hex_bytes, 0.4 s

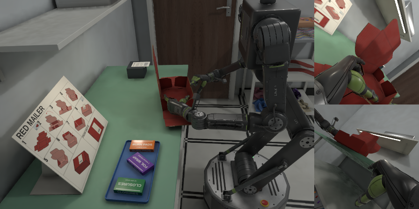R 174 779 1403, -69 56 -46, -47 -83 -31, 71, tips 15 -13 123, 15 104 124, 6 44 74, -10 40 66, -22 39 60. L 44 625 1065, 9 8 99, 99 9 -10, 71, tips 15 12 123, 14 -104 123, 6 -43 75, -10 -41 66, -21 -39 59. Base. Camera 1517, -4 53 85, 100 8 0

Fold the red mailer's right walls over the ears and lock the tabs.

80080080080080080041E8008008008008008008008008008008008008008008007FE7EF8868008008004C18147FE7FF80F843813800800800800800800800800800800800800
